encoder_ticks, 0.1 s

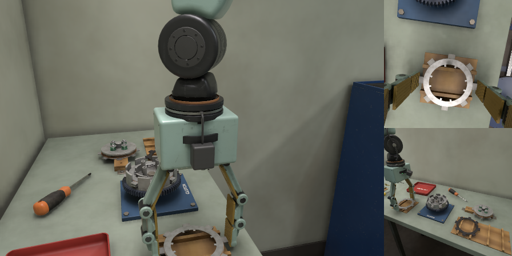R joints -11 41 127 0 12 62, 626 115 29, 0 0 -100, -77 -64 0, 127. Torso joints 153. Base. Camera 429 524 395, 42 -85 -32, -90 -44 0
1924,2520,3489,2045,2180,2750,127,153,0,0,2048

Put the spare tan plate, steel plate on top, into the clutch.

1924,2508,3488,2045,2193,2750,117,153,0,0,2048
